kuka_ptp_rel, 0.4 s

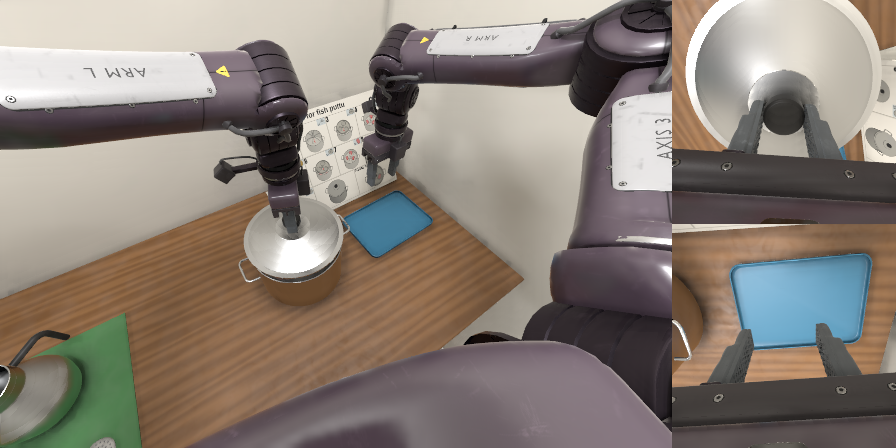R joints 121 41 -132 82 -73 25 -67, 556 -321 182, 0 0 -100, 23 -97 0, 59. L joints 119 -2 -112 83 -71 31 -106, 472 -64 215, 0 0 -100, 98 -19 0, 37. Torso joints 768. Base. Camera 128 -31 622, 58 -22 -79, -36 -93 0

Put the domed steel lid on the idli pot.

R: PTP_REL {A1 0.01, A2 0.15, A3 -0.06, A4 -0.02, A5 0.05, A6 0.00, A7 -0.15}
L: PTP_REL {A1 -0.34, A2 -0.85, A3 -0.03, A4 -0.65, A5 0.11, A6 -0.10, A7 0.27}
L: GRIP(27.1)
